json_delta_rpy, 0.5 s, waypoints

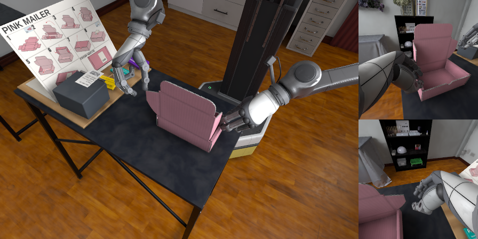R 703 -162 862, 17 50 -85, 86 -49 -12, 20, tips 16 32 134, 25 69 135, 7 69 136, -11 43 71. L 621 92 812, 10 -59 -80, -99 2 -14, 11, tips 17 -40 132, 25 -67 135, 7 -66 134, -11 -44 67. Base. Camera 1060 160 1308, -57 -28 -78, -52 85 7

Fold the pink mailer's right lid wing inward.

{"right": {"position": {"x": 0.1, "y": 31.2, "z": -1.2}, "rotation": {"roll": 0.0, "pitch": 0.1, "yaw": 0.0}, "grip": 0.34, "thumb": {"thumb_x": -1.0, "thumb_y": -7.0, "thumb_z": 0.0}, "index": {"index_x": 0.0, "index_y": 7.9, "index_z": 0.0}, "middle": {"middle_x": 0.0, "middle_y": 7.0, "middle_z": 0.0}, "ring": {"ring_x": 0.0, "ring_y": 0.1, "ring_z": 0.4}}, "left": {"position": {"x": 1.3, "y": 0.3, "z": -9.0}, "rotation": {"roll": 0.3, "pitch": 0.1, "yaw": 0.2}, "grip": 0.17, "thumb": {"thumb_x": -1.0, "thumb_y": 5.3, "thumb_z": 1.9}, "index": {"index_x": 0.0, "index_y": -1.0, "index_z": 1.0}, "middle": {"middle_x": 0.0, "middle_y": -1.7, "middle_z": 1.0}, "ring": {"ring_x": 0.0, "ring_y": 0.2, "ring_z": 2.5}}, "base": {"forward": 0.1, "left": 0.0, "turn_left": 0.0}}
